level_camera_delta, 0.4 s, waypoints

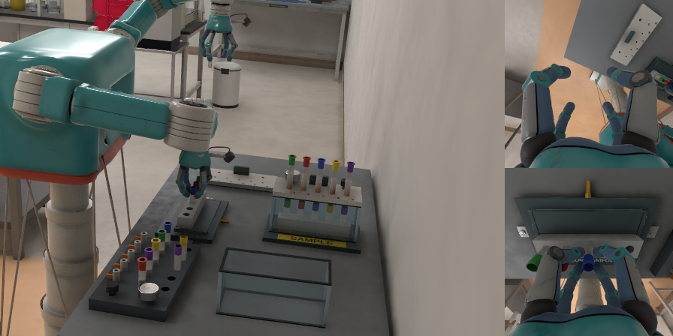R -101 654 1520, 0 100 0, -79 0 -61, 21, tips 0 -17 123, 17 0 123, 0 18 123, -17 0 123. L -78 387 1970, -1 100 0, 89 1 -46, 71, tips 0 42 123, 42 0 123, 0 -42 123, -42 0 123. Base. Camera 1555, 3 36 93, 100 -8 0

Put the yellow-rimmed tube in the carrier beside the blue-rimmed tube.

R501449485500501500507t500496500i504500500m500503500r496500500 L500500500500500500501t500501500i500500500m500500500r499500500 B500500500
